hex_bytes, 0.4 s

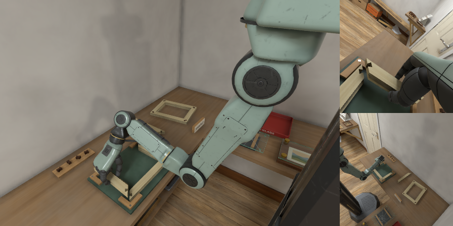R -239 652 504, -1 100 2, -60 1 -80, 19, tips 19 29 149, 20 80 150, 9 54 75, -13 51 67. Base. Camera 720, 0 54 84, 100 -1 0

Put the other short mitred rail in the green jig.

83B8338338058077B6F76800800800800800800800800800800800800800800800
